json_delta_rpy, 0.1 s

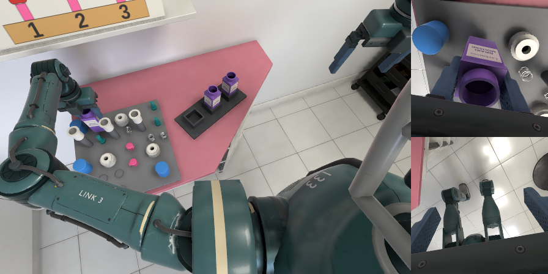R 392 -139 357, 0 0 -100, 0 -100 0, 110. L 439 610 101, 1 0 -100, 13 -99 0, 45. Base. Camera 54 235 705, 44 -2 -90, -4 -100 1

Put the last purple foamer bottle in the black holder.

{"left": {"position": {"x": 0.0, "y": -2.2, "z": 21.1}, "rotation": {"roll": 0.1, "pitch": -0.1, "yaw": 1.5}, "grip": 0.32}}
